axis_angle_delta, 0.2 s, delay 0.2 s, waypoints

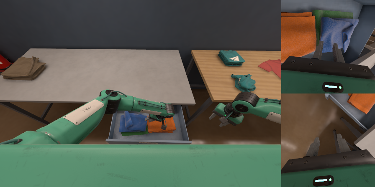R 351 -441 950, -1 0 -100, 70 71 -1, 50. L 431 -60 761, 2 57 -82, 4 82 57, 28. Base. Head 0 54. Camera 127 -4 1540, 58 0 -81, 0 -100 0

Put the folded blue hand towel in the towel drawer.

right position: 0.0 0.1 0.0
left position: -0.1 1.5 3.1; rotation: -0.61 0.45 -0.66 14.6
base: 0.0 -0.1 0.0
